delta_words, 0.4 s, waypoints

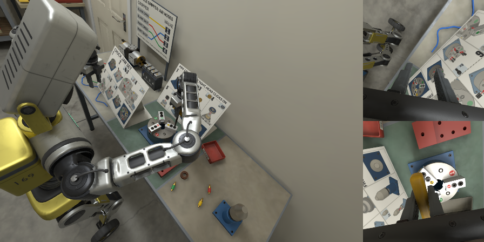R 115 594 543, 0 100 0, -78 0 -63, 17. L -324 608 687, 0 100 0, 41 0 91, 43. Base. Camera 820, 17 75 63, 98 -21 0

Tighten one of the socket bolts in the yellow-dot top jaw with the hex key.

R right 0 ccw 54 close 17 L right 0 B500500500
